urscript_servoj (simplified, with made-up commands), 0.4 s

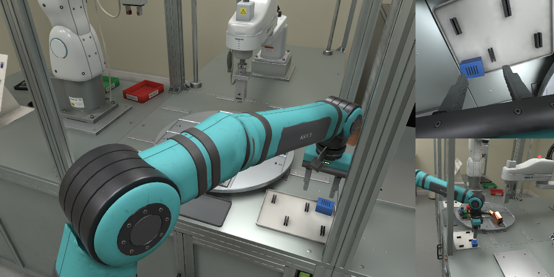R joints 49 21 81 0 78 -24, 588 -610 76, 0 1 -100, 44 90 1, 58. Base. Camera -47 -308 647, 84 0 -54, 0 -100 0
servoj([0.8601, 0.3710, 1.4157, 0.0072, 1.3549, -0.4106])
rq_move(120)
set_base([0.000, 0.000, 0.0000])

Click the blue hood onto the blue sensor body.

servoj([0.8861, 0.3941, 1.3940, 0.0014, 1.3505, -0.4326])
